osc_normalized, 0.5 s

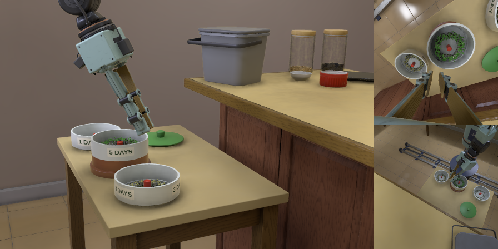R 695 13 138, 37 -25 -90, 60 80 2, 22. Camera 348 -1030 437, 40 88 -27, 91 -41 1

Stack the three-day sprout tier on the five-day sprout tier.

[0.034, -0.308, -0.250, 0.022, 0.057, -0.057, 0.75]
